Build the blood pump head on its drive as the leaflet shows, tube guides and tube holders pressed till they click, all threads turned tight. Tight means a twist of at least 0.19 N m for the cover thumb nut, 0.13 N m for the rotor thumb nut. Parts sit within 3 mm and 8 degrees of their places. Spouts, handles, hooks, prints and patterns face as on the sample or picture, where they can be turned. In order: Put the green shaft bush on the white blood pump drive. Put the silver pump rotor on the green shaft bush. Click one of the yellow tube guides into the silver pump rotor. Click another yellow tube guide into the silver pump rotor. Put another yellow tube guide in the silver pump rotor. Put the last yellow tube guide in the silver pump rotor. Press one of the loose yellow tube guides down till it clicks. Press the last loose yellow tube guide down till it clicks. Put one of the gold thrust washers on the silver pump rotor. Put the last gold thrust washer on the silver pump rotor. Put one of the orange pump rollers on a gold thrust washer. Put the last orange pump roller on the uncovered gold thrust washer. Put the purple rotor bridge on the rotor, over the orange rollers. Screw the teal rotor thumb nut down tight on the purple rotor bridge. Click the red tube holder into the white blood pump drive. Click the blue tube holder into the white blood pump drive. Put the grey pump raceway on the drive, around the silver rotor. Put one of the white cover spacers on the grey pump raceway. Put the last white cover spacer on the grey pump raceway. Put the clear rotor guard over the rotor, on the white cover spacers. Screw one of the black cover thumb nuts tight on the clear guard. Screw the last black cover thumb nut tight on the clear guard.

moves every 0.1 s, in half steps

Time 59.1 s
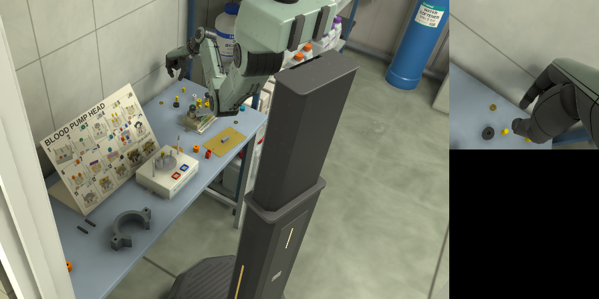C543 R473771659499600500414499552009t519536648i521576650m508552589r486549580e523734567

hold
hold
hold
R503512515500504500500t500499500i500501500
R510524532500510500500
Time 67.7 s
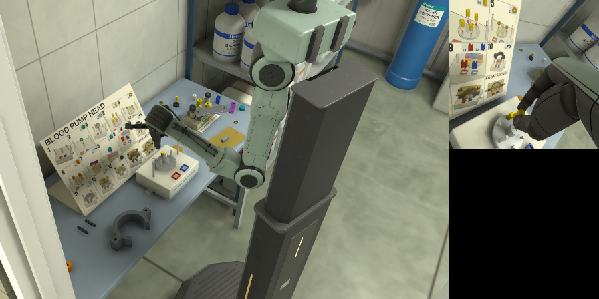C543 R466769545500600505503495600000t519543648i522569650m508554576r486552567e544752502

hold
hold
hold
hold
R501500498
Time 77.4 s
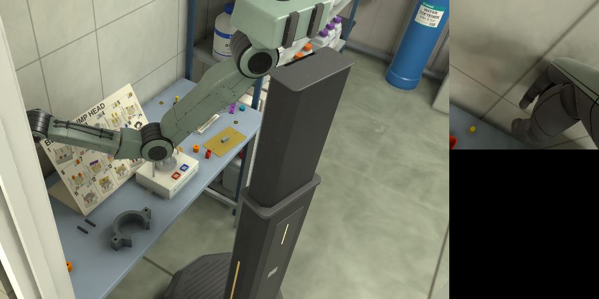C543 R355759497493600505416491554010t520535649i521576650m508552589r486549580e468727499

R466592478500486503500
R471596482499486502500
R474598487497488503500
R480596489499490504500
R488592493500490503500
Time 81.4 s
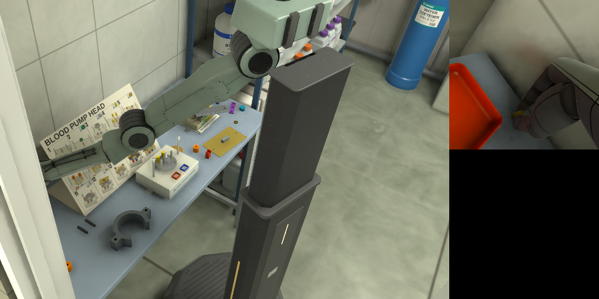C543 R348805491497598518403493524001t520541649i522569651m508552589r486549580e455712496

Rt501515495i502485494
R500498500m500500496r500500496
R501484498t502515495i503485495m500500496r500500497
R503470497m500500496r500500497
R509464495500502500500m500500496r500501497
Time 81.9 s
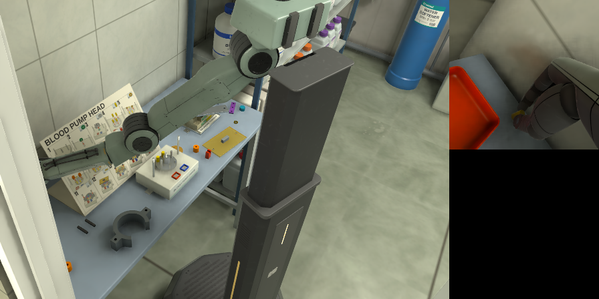C543 R349802490497598518403493524000t519543648i522568650m508552583r486549574e459717496

R520462488500506500500
R531462481501508498500m500500496r500501497
R538460479501510498500
R547458477500514500500m500501497r500501497
R561454472500518500500
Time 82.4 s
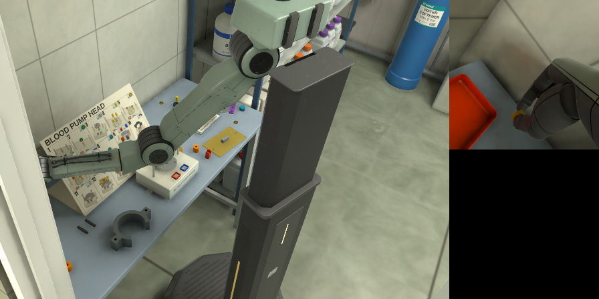C543 R358791485499598518406493532000t519543648i523568650m508552577r486550569e471728495

R573450474501520498500
R583448480501522498500t503514496m500501499r500501499
R590448488500524497500
R591448499501524496500
R591448512501526496500
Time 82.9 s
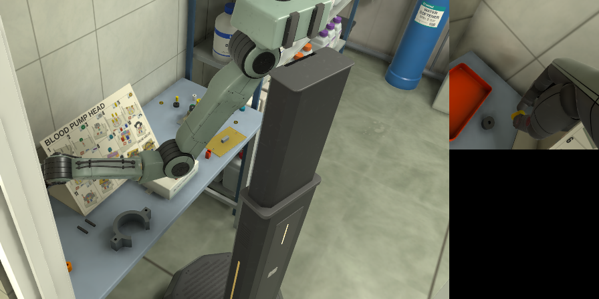C543 R381776481502598517414493551000t519542648i523568650m508554576r486552568e486737493

R587448527500526497500
R581450543500524497500
R576454559503524497500t504515495i501486495
R564458573503526497500
R554462583501526496500
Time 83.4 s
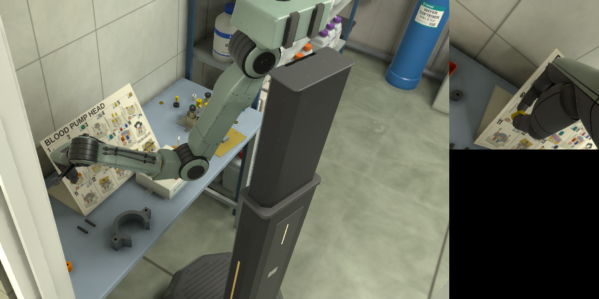C543 R403763494506599515428494569000t520542648i522568650m508554576r486552568e496744498

R545464591501524496500
R535470596501524498500
R525474590501520498500
R515482574
R506490549503504497500
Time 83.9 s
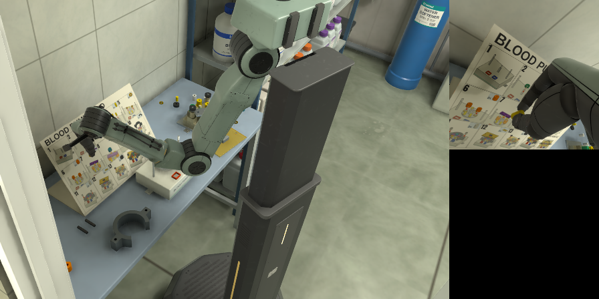C543 R412755517510599513441495581000t521542648i522568650m508554576r486552568e498745505

R501496521
hold
hold
hold
B497500500
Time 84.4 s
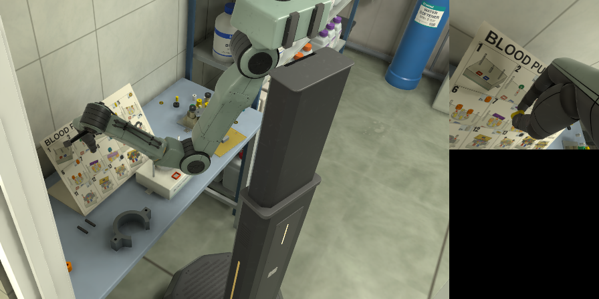C543 R413755520511598514442495581000t521542648i522568650m508554576r486552568e498745506

B489500500
Rt501515495 B476500500
B464500500
B455500501
B450500501
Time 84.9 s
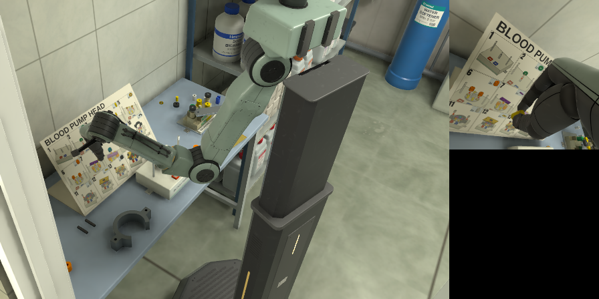C543 R422755509511598514442495581000t521543648i522568650m508554576r486552568e508745494

B449500501
B452500500
B459500500
B470500500
B483500501
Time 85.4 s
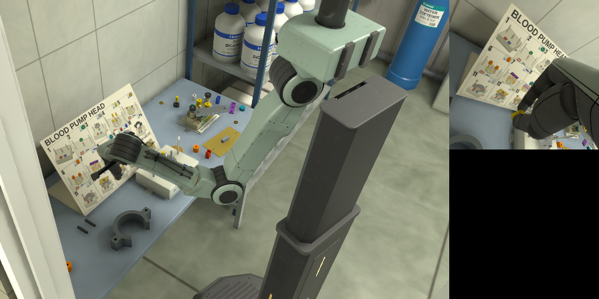C543 R439754490511598515442494581000t521543648i522568650m508554576r486552568e524745476

hold
hold
hold
hold
hold
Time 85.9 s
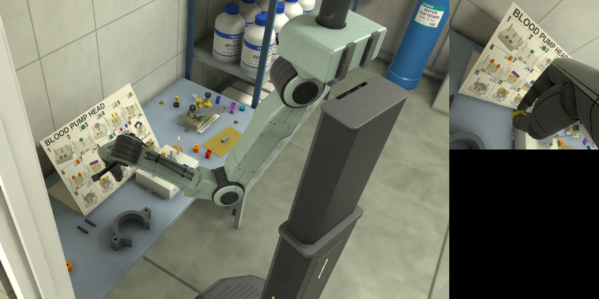C543 R439755489511598514442495581000t521543648i522568650m508554576r486552568e525745475

hold
hold
hold
R510490516
R526482532
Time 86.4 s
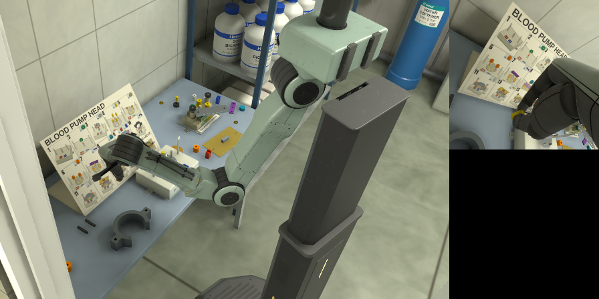C543 R440754490511598514442495581000t521543648i522568650m508554576r486552568e525745476

R542488553
R554500573
R561510584
R562516585
R561522584
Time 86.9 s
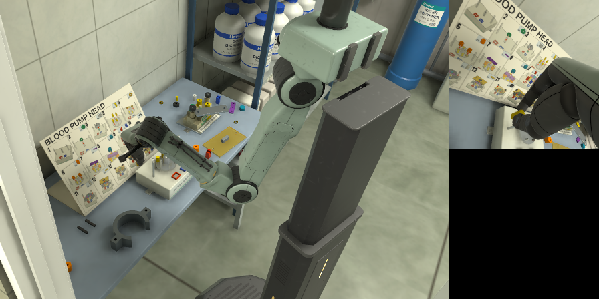C543 R455754510511598514442495581000t521543648i522568650m508554576r486552568e539750483

R557526578501502498500
R549526566501514498500
R541524557502528501500
R535524552502534501500
R533524548501536498500t501514495i503485494
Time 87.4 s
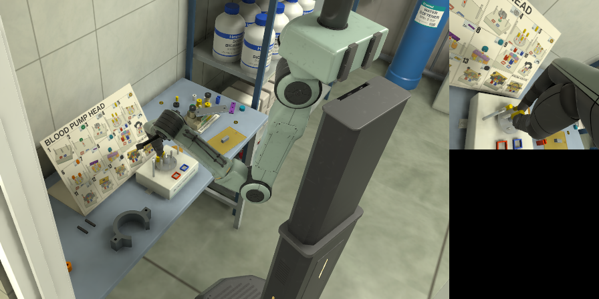C543 R468761528513599511456496590000t521543648i522568650m508554576r486552568e550752485

R533526545501536498500
R531528544501536498500
R531532544501536498500
R528536541500536500500
R526542537500536500500
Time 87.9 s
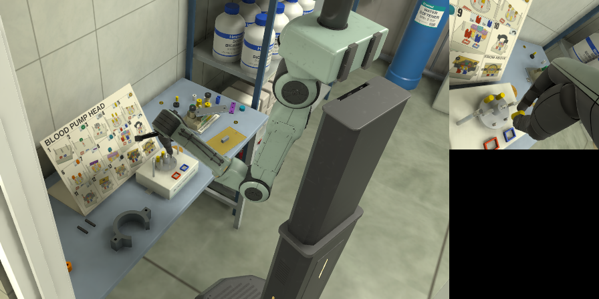C543 R476769539516598506487496599000t520542648i523568650m508554576r486552568e550752487

R522544533500534500500
R513548521501524498500
R508546509503514500500
R503528503t502513496i501488496
Rt503511497i501490497
